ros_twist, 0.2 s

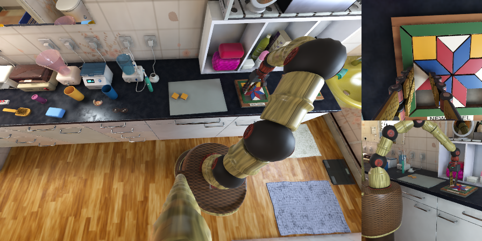R 618 -253 45, 0 0 -100, 16 -99 0, 30. Camera 34 193 812, 36 3 -93, 9 -100 0

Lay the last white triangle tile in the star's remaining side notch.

twist: {linear: {x: 0.000, y: 0.000, z: 0.000}, angular: {x: 0.00, y: 0.00, z: 0.00}}
gripper: {position: 0.045}
